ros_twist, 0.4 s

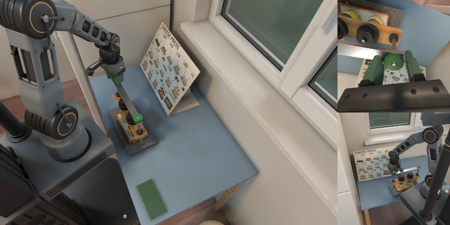R 361 130 255, 0 0 -100, -15 99 0, 44. Base. Camera 44 -526 965, 42 41 -81, 74 -68 3

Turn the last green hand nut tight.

twist: {linear: {x: 0.000, y: 0.001, z: 0.000}, angular: {x: 0.00, y: 0.00, z: -0.77}}
gripper: {position: 0.000}
cmd_vel: {linear: {x: 0.000, y: 0.000}, angular: {z: 0.000}}
